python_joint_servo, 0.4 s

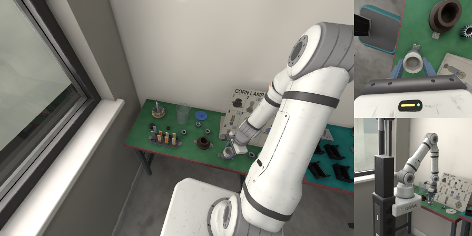R joints 3 35 138 30 12 -147, 391 6 816, -5 10 -99, 91 42 0, 49. Torso joints 524. Base. Camera -5 172 1547, 58 18 -80, 30 -95 0
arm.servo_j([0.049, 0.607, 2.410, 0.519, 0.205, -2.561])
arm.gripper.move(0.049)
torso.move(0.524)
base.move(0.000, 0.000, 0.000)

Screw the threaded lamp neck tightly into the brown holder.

arm.servo_j([0.014, 0.439, 2.412, 0.285, 0.358, -2.353])
arm.gripper.move(0.039)
